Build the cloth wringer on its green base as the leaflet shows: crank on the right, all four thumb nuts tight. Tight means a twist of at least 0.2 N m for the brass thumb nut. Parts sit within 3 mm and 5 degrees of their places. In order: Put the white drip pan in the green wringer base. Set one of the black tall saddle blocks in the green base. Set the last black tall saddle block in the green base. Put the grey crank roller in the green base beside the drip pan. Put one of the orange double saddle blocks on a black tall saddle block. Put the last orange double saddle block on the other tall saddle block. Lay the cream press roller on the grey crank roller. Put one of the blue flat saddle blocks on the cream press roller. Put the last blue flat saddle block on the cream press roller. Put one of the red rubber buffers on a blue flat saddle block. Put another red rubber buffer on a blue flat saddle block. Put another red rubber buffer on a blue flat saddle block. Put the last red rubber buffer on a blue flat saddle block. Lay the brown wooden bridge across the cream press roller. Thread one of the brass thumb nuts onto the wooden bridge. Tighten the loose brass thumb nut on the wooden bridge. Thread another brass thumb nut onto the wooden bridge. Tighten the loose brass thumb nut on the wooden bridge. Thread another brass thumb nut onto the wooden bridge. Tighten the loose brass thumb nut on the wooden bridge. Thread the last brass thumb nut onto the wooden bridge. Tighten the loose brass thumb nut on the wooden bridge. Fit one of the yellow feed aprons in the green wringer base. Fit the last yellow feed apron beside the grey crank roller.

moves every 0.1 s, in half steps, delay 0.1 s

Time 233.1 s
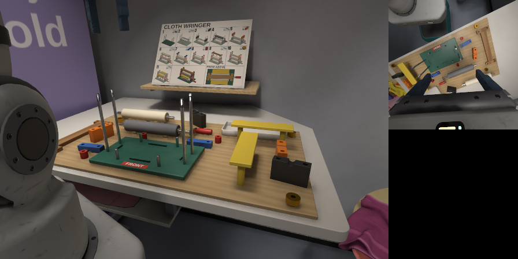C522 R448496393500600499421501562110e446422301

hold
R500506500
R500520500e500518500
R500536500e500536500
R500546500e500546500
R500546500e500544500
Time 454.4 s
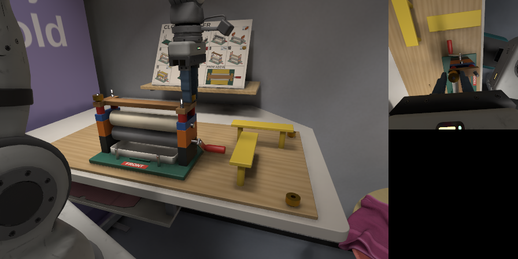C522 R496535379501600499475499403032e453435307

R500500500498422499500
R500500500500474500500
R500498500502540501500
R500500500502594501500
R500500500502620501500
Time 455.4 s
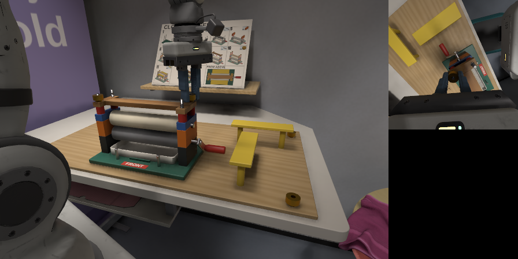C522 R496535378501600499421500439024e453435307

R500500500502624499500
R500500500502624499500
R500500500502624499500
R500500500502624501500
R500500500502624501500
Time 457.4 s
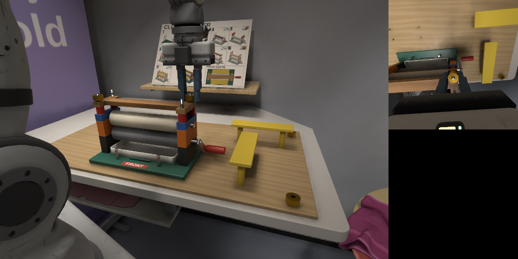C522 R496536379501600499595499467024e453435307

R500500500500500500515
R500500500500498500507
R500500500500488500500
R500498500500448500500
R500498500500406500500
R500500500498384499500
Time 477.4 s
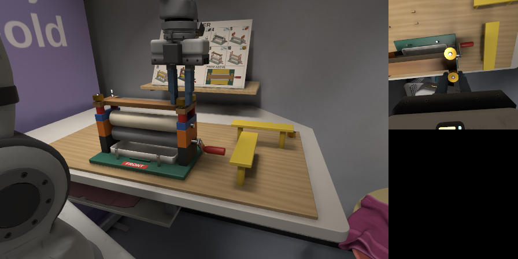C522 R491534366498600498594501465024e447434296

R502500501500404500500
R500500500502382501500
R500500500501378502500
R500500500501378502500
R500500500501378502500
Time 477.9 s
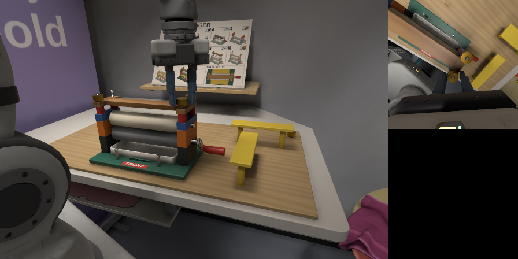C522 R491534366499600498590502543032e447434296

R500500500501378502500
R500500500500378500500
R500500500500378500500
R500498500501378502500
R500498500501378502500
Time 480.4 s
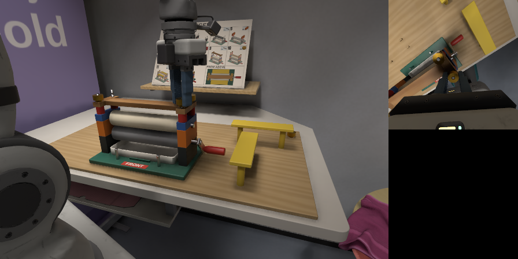C522 R491534366499600498558499419025e447434296

R500500500499624498500
R500500500499624498500
R500500500499622498500
R500500500498622499500
R500500500498624499500
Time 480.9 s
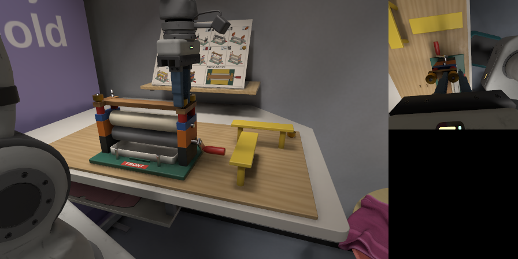C522 R491534366499600498454498411025e447434296

R501500502498624499500
R501500502498624499500
R501500502499624498500
R501500502499624498500
R501500502499624498500
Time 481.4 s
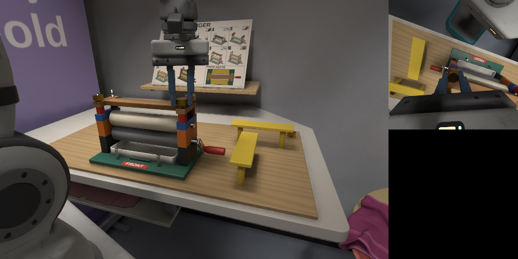C522 R491534366499600498400499503025e447434296

R501500502499624498500
R502500501499624498500
R502500501501624498500
R502500501501624498500
R502500501499622498500
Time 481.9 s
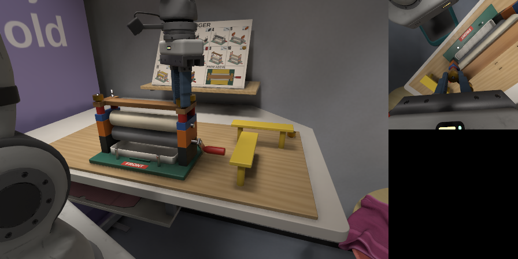C522 R491535366498600498460501592025e447434297

R502500501499622498500
R502500501499624498500
R502500501499624498500
R502500501499624498500
R502500501499624498500
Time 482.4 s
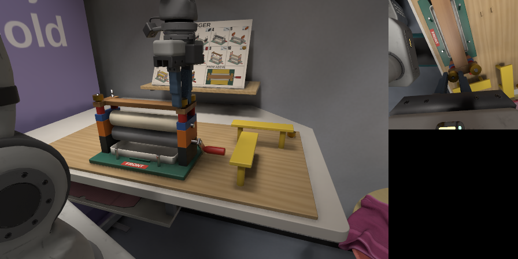C522 R491535366499600498565502576025e447434296

R502500501499624498500
R502500501499624498500
R502500501499616498500
R502500501501574498500
R502500501500528500500
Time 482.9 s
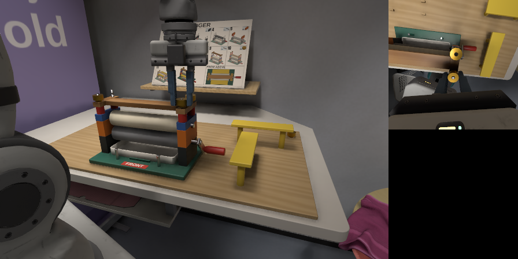C522 R491535366499600497597501477024e447434297

hold
hold
R502500501500498500514
R502500501500488500507
R502500501500446500500
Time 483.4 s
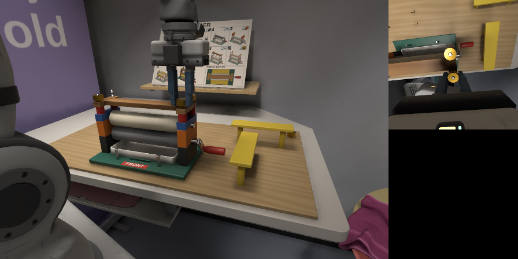C522 R491535366499600498593501465024e447434297

R500500500502404501500
R500498500501382502500
R500498500501378502500
R500500500501376502500
R498500499501378502500
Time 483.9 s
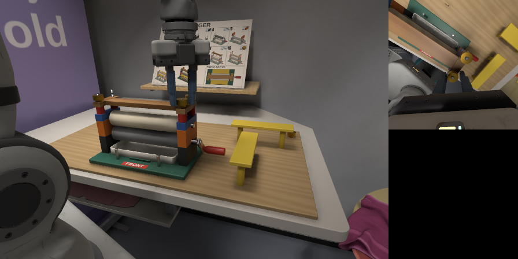C522 R491535366499600498590502543031e447434297

R500500500502378501500
R500500500502378501500
R500500500499378502500
R500500500499378502500
R500500500501376502500
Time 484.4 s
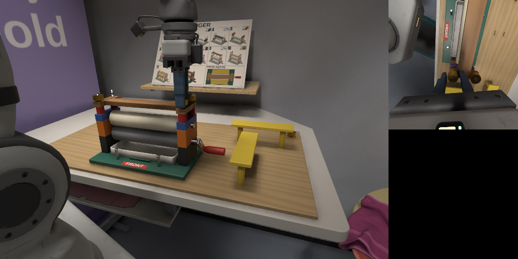C522 R491535366499600498502502600031e447434297

R501500498501376502500
R500500500502378501500
R500500500500378500500
R500498500499378502500
R500500500501378502500
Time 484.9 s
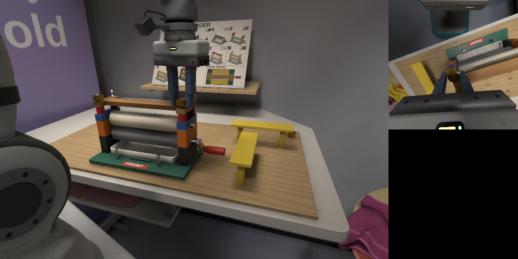C522 R491535366499600498411500546031e447434296

R500500500501378502500
R500500500502378501500
R500500500502378501500
R500500500499378502500
R500498500499378502500
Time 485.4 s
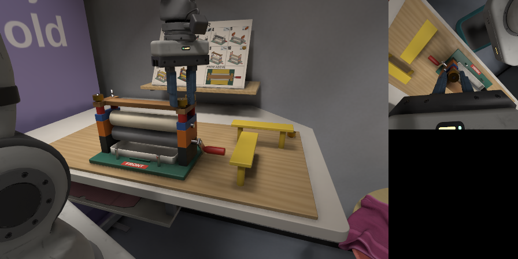C522 R491535366499600498419498441031e447434297

R500500500501378502500
R500500500502378501500
R500500500502378501500
R500500500501376502500
R500500500501384502485
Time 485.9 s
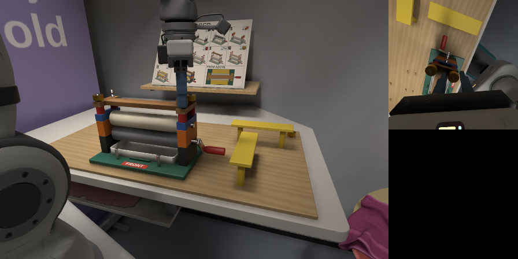C522 R491535366499600498517498401031e447434297

R500498500502424501500
R500498500500474500500
R501500498500540500500
R501500498498592499500
R500500500499618498500
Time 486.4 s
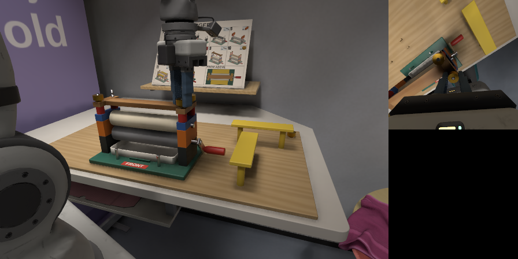C522 R491535366499600498558499418025e447434297

R500500500499624498500
R500500500499624498500
R500500500499624498500
R499500502498624499500
R499500502498624499500
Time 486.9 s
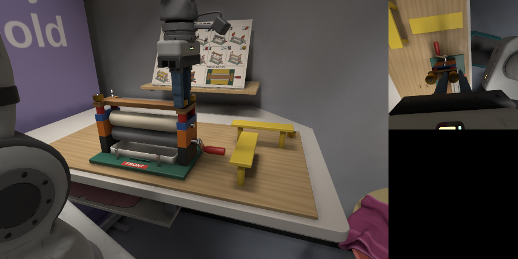C522 R491535366499600498454498411025e447434296

R499500502498624499500
R499500502499624498500
R501500502499624498500
R501500502499622498500
R501500502501622498500
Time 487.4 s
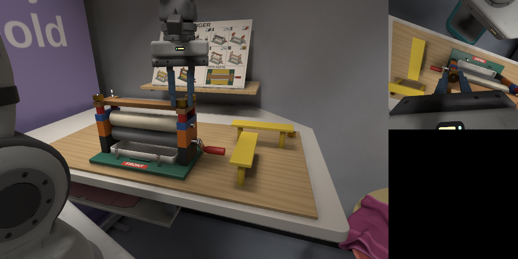C522 R491535365499600498400499504025e447434297

R503500503501624498500
R503500503499624498500
R503500503499624498500
R504500501499624498500
R504500501499624498500
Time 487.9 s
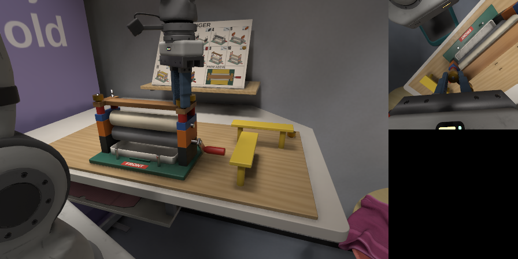C522 R491535366498600497459502591025e447434297

R504500501499624498500
R504500501499624496500
R504498501497624495500
R502498499499624498500
R502498499499622498500
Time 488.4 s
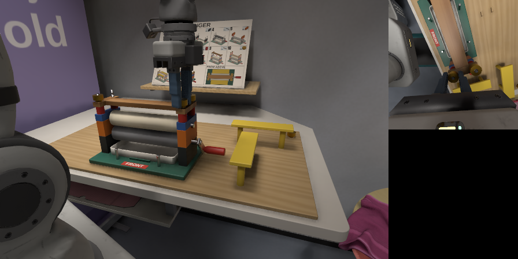C522 R491535366499600498565502576025e447434297

R502500499499622498500
R502500499499624498500
R502500499499616498500
R502500499498574499500
R502500499500528500500
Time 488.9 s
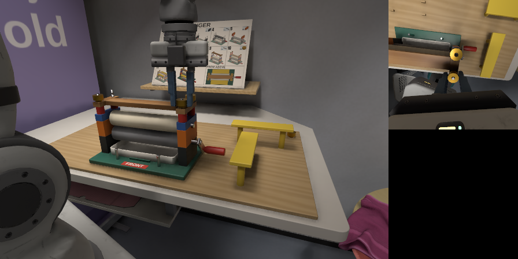C522 R491535366499600498597501477025e447434297

hold
R502498501500500500500
hold
hold
R502498501500498500514
R502498499500488500506
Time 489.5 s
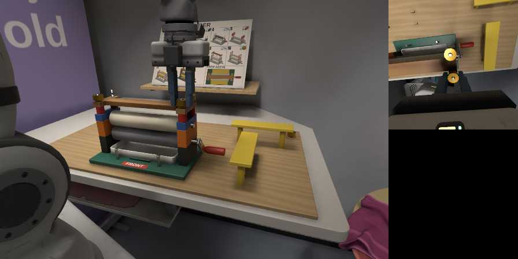C522 R491535366498600498593501464025e447434297

R502498499500446500500
R500500500500404500500
R498500501502382501500
R500500500501378502500
R501500498501378502500
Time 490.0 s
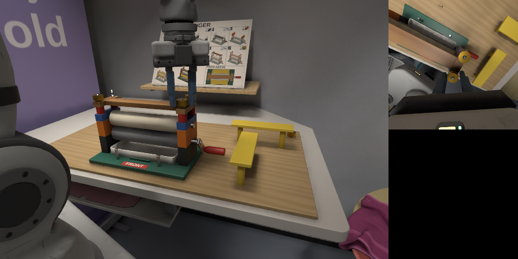C522 R491535366499600498595501532031e447434297

R500500500499378502500
R500500500499376502500
R500500500501376502500
R500500500501378502500
R500500500501378502500
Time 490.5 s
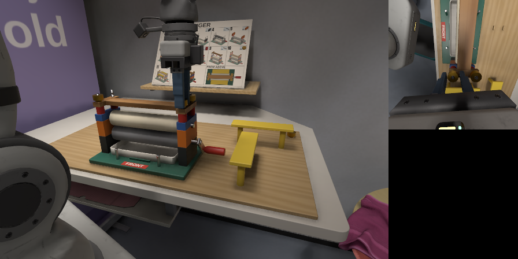C522 R491535366499600498513502599031e447434297

R500500500501378502500
R500500500502378501500
R500498500502378501500
R500500500500378500500
R500500500499378502500
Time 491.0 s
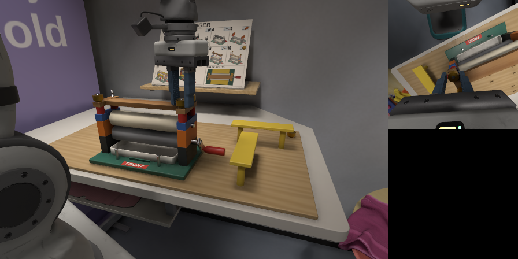C522 R491535366499600498417500556031e447434297

R500500500499378502500
R500500500501378502500
R500500500501376502500
R500500500501376502500
R500498500502378501500
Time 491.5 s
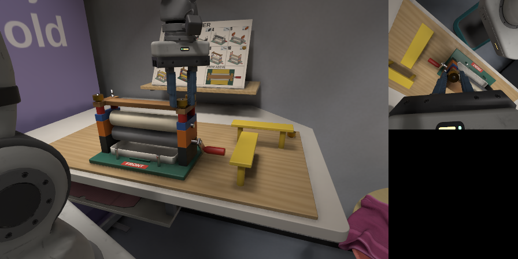C522 R491535366498600498414497450031e448434297

R500500500502378501500
R500500500502378501500
R500500500499378502500
R500500500499378502500
R500500500501378502500
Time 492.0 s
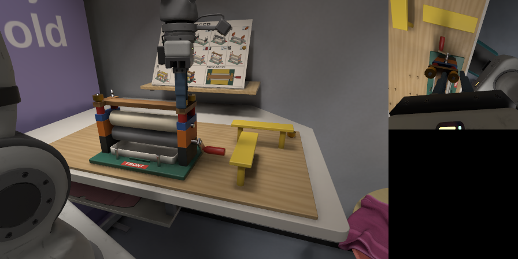C522 R491535366499600497506497400031e448434297

R500500500501386502485
R501498498502422501500
R500498500502472501500
R500500500500540500500
R501500498498594499500
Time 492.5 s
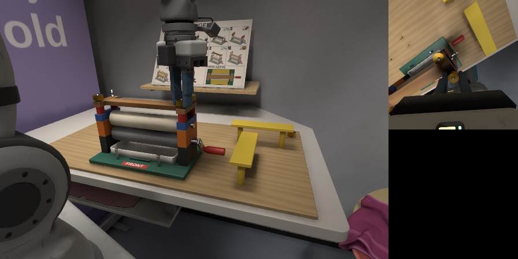C522 R491535366499600498564499424025e447434297

R500500500499620498500
R500500500499624498500
R500500500499624498500
R500500500498624499500
R500500500498624499500
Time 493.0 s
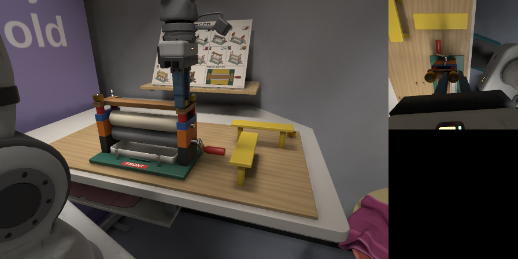C522 R491535366499600498464498407025e447434297

R499500502498622499500
R499500502499622498500
R499500502499624498500
R501500502499624498500
R501500502498624499500
